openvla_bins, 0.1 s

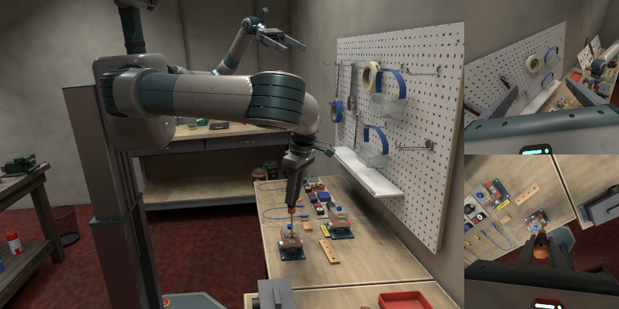R 197 143 996, -6 90 44, -63 30 -71, 32. L 259 -445 1280, 67 58 -47, -70 28 -65, 128. Base. Camera 700, -9 -94 -32

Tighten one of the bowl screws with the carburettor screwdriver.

128 128 128 125 89 115 46 128 128 128 128 128 128 255 128 128 128
